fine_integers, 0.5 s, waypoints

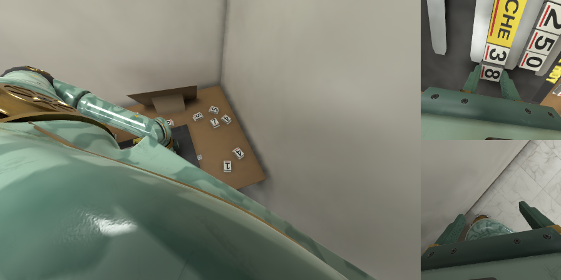R 55 -313 562, -3 -39 -92, -96 -23 13, 110. L 197 291 833, 0 -1 -100, 64 77 -1, 39. Base. Head 32 63. Camera 100 33 1415, 39 24 -89, 53 -85 0
5470,-31265,56216,22114,-16921,3073,11000,19731,29112,83338,10667,29531,-107,3885,0,0,0,5566,10989

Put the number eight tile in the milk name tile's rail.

5465,-31266,56215,22114,-16921,3074,11000,16405,31938,83393,10680,29524,-101,6285,18,-3,-1,5562,10988
